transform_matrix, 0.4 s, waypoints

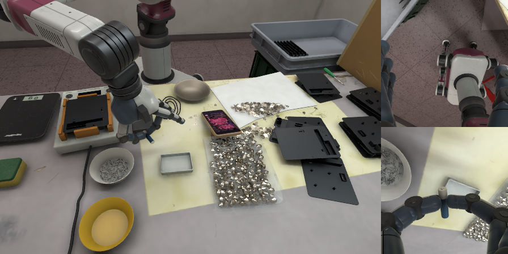R 509 -562 96, 6 15 -99, 29 94 16, 5, tips 0 -13 129, 23 91 137, 0 9 130, -23 91 138. L 500 209 323, 0 0 -100, 0 -100 0, 126, tips 0 76 145, 23 -74 147, 0 -74 147, -23 -74 147. Camera 786 -799 489, -38 59 -72, 82 57 4
right matrix: -0.955 0.291 0.061 0.509 0.297 0.943 0.152 -0.562 -0.013 0.163 -0.986 0.096; gripper: 0.005; thumb: 0.000 -0.013 0.129; index: 0.023 0.091 0.137; middle: 0.000 0.009 0.130; ring: -0.023 0.091 0.138
left matrix: 1.000 0.001 -0.001 0.500 0.001 -1.000 -0.001 0.209 -0.001 0.001 -1.000 0.323; gripper: 0.126; thumb: 0.000 0.076 0.145; index: 0.023 -0.074 0.147; middle: 0.000 -0.074 0.147; ring: -0.023 -0.074 0.147

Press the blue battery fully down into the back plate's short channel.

right matrix: -0.993 -0.122 0.003 0.440 -0.121 0.985 0.125 -0.586 -0.018 0.123 -0.992 0.096; gripper: 0.001; thumb: 0.000 -0.012 0.128; index: 0.023 0.092 0.137; middle: 0.000 0.007 0.129
left matrix: 1.000 0.001 0.000 0.499 0.001 -1.000 0.000 0.210 0.000 0.000 -1.000 0.323
